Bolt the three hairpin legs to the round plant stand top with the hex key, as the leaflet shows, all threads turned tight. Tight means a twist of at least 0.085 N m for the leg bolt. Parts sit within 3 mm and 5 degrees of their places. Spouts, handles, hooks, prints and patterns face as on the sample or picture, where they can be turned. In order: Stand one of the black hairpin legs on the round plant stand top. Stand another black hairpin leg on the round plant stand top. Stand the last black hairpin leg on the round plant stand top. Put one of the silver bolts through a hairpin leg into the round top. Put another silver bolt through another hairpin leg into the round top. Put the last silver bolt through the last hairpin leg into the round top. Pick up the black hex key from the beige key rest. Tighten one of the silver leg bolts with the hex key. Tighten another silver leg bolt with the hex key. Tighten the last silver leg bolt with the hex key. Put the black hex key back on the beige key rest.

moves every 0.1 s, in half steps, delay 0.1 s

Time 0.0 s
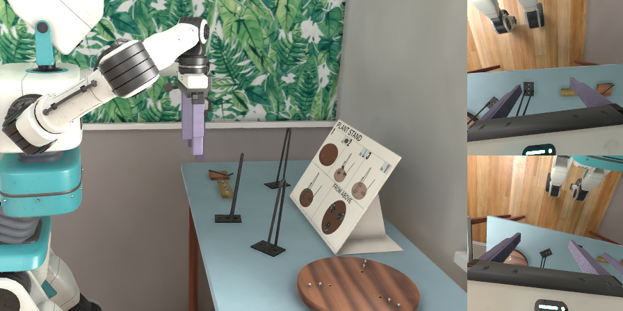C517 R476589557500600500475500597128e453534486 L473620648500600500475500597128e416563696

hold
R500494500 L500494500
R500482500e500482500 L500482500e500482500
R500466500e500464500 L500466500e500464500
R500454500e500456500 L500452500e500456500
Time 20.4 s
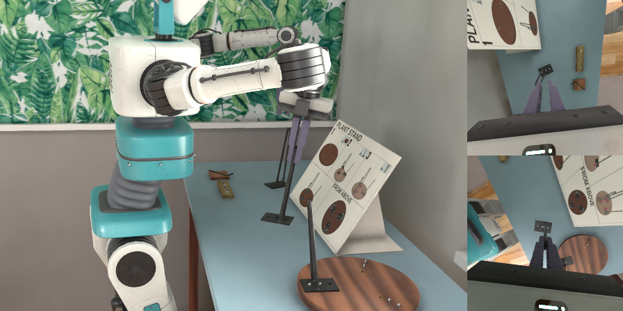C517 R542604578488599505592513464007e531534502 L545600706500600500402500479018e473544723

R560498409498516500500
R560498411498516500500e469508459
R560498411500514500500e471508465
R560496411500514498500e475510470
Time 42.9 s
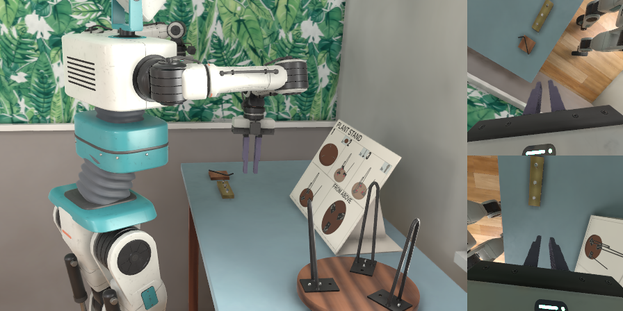C517 R514639657497600493599503512021e536550589 L450600735500600500437500422018e376545735

R442542579502526496500
R445550575500528496500
R451556567500528498500
R467552545500524498500
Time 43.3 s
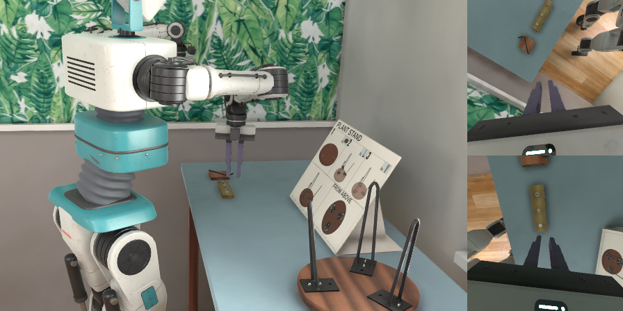C517 R501649674498600493600501492021e527558608 L450600735500600500437500422018e376545735

R486540520500518498500
R498526506502510498500
R500516500
R500508500
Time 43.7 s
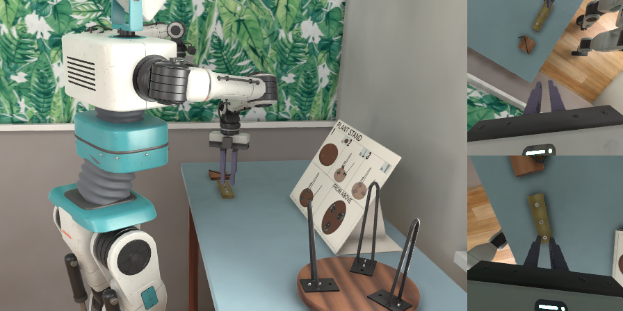C517 R498657678499600493598500480021e520564615 L450600735500600500437500422018e376545735

hold
hold
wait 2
R500512500
R498522500
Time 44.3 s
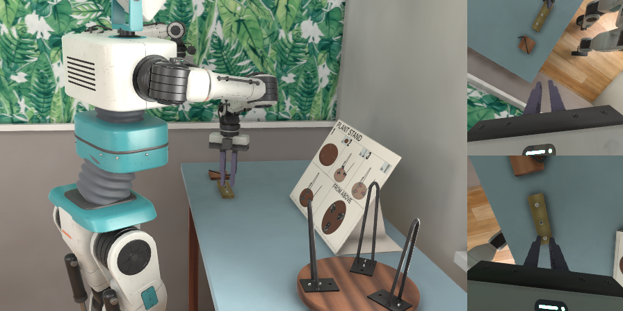C517 R498658678499600493598500480021e520564615 L450600735500600500437500422018e375545735

R498524502
R500518502
hold
R500502500
